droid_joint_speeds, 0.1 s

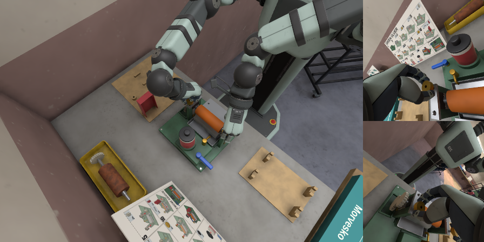R joints 106 -2 26 36 -26 -106 -122, 540 -82 160, 2 0 -100, -97 24 -1, 19, tips 13 23 104, 20 54 105, 6 56 105, -8 36 47. L joints 136 -6 38 99 54 -10 37, 542 90 156, 0 -1 -100, -84 -55 0, 20, tips 13 -21 104, 20 -53 105, 6 -53 105, -8 -36 47. Torso joints 694. Base. Camera 779 166 715, -26 -34 -90, -72 69 -5

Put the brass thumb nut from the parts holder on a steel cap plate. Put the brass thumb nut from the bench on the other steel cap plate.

[-0.03, 0.00, -0.04, 0.01, -0.03, 0.05, 0.00, 0.95, 0.000, 0.000, 0.000, 0.000, 0.000, 0.000, 0.000, 0.000, 0.000, 0.000, 0.000, 0.000, -0.04, -0.01, -0.02, 0.00, -0.01, 0.04, 0.02, 0.94, 0.000, 0.000, 0.000, 0.000, 0.000, 0.000, 0.000, 0.000, 0.000, 0.000, 0.000, 0.000, 0.000, 0.000, 0.000, 0.00]
